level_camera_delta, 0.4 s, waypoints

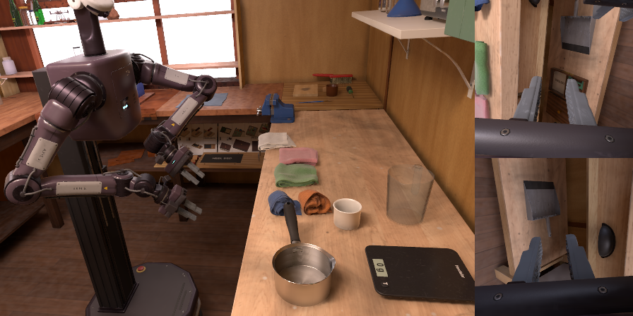R -201 697 1065, 76 65 5, 65 -75 -7, 27. L -190 602 1159, 72 65 -24, -65 75 8, 27. Base. Camera 1514, -3 42 91, 100 7 0

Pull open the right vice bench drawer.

R500528500 L500501500500500500500 B500500500
